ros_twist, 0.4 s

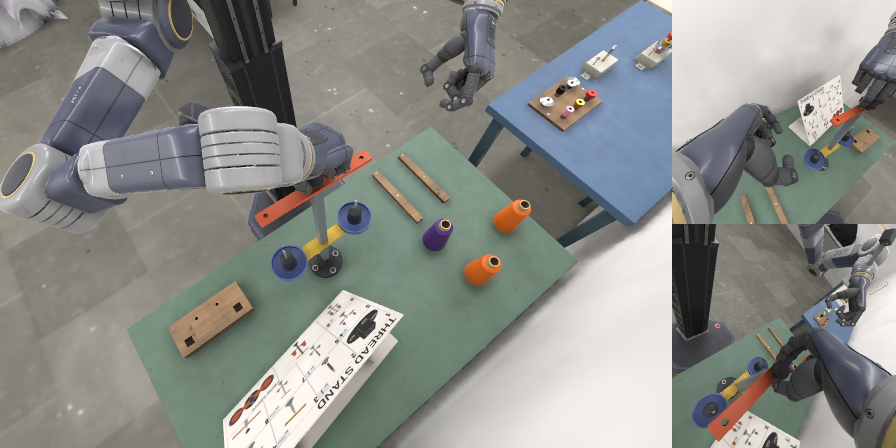R 413 -146 452, 0 -1 -100, -36 93 -1, 25, tips 14 26 124, 24 66 125, 7 66 125, -10 41 65, -21 39 59. L 415 107 463, -16 -60 -79, -96 27 0, 23, tips 17 -20 107, 17 -73 108, 6 -44 74, -10 -40 66, -21 -39 60. Base. Camera 657 -281 900, -33 23 -92, 61 79 -1

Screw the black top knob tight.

right_twist: {linear: {x: 0.000, y: -0.003, z: 0.000}, angular: {x: 0.00, y: 0.00, z: -1.95}}
right_gripper: {position: 0.009}
right_thumb: {thumb_x: 0.003, thumb_y: 0.021, thumb_z: -0.008}
right_index: {index_x: -0.001, index_y: -0.012, index_z: -0.003}
right_middle: {middle_x: -0.001, middle_y: -0.014, middle_z: -0.005}
right_ring: {ring_x: 0.000, ring_y: 0.000, ring_z: -0.012}
right_little: {little_x: 0.001, little_y: 0.000, little_z: -0.007}
left_twist: {linear: {x: -0.001, y: -0.003, z: 0.001}, angular: {x: 0.00, y: 0.00, z: 0.00}}
left_gripper: {position: 0.023}
left_thumb: {thumb_x: 0.000, thumb_y: 0.000, thumb_z: 0.000}
left_index: {index_x: 0.000, index_y: 0.000, index_z: 0.000}
left_middle: {middle_x: 0.000, middle_y: 0.000, middle_z: 0.000}
left_ring: {ring_x: 0.000, ring_y: 0.000, ring_z: 0.000}
left_little: {little_x: 0.000, little_y: 0.000, little_z: 0.000}
cmd_vel: {linear: {x: 0.000, y: 0.000}, angular: {z: 0.000}}
